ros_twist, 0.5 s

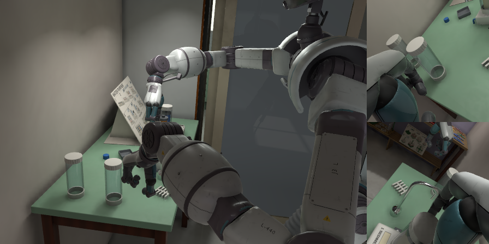R 625 -165 200, -2 0 -100, 1 100 0, 35, tips 20 21 153, 21 97 155, 9 55 92. L 562 251 134, 0 0 -100, -85 53 0, 18, tips 24 -31 133, 25 -86 136, 9 -54 93. Base. Camera 315 1028 663, 15 -93 -34, -98 -18 6

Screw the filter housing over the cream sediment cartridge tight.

right_twist: {linear: {x: -0.001, y: -0.002, z: -0.002}, angular: {x: -0.01, y: -0.01, z: -1.30}}
right_gripper: {position: 0.016}
right_thumb: {thumb_x: 0.002, thumb_y: 0.056, thumb_z: -0.014}
right_index: {index_x: 0.007, index_y: -0.053, index_z: -0.014}
right_middle: {middle_x: 0.000, middle_y: -0.001, middle_z: -0.014}
left_twist: {linear: {x: 0.000, y: 0.000, z: 0.000}, angular: {x: 0.00, y: 0.00, z: 0.00}}
left_gripper: {position: 0.018}
left_thumb: {thumb_x: 0.000, thumb_y: 0.000, thumb_z: 0.000}
left_index: {index_x: 0.000, index_y: 0.000, index_z: 0.000}
left_middle: {middle_x: 0.000, middle_y: 0.000, middle_z: 0.000}
cmd_vel: {linear: {x: 0.000, y: 0.000}, angular: {z: 0.000}}
